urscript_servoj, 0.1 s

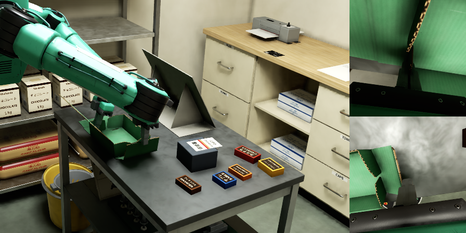R joints 61 43 -89 102 -116 75 62, 526 -204 942, 1 0 -100, -1 -100 0, 0. L joints 66 25 -107 86 -94 70 62, 477 107 872, -31 0 -95, -1 -100 0, 2. Torso joints 842. Base. Camera -281 -1531 1763, 52 74 -42, 83 -55 6
servoj([1.0570, 0.7531, -1.5606, 1.7747, -2.0236, 1.3141, 1.0836]) # right
rq_move(255) # right
servoj([1.1533, 0.4432, -1.8653, 1.4994, -1.6444, 1.2303, 1.0766]) # left
rq_move(250) # left
set_torso([0.842])
set_base([0.000, 0.000, 0.0000])

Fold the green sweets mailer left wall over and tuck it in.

servoj([1.0570, 0.7519, -1.5594, 1.7733, -2.0204, 1.3133, 1.0825]) # right
servoj([1.1510, 0.4425, -1.8679, 1.4983, -1.6519, 1.2249, 1.0781]) # left
rq_move(255) # left
set_base([0.000, 0.000, 0.0004])
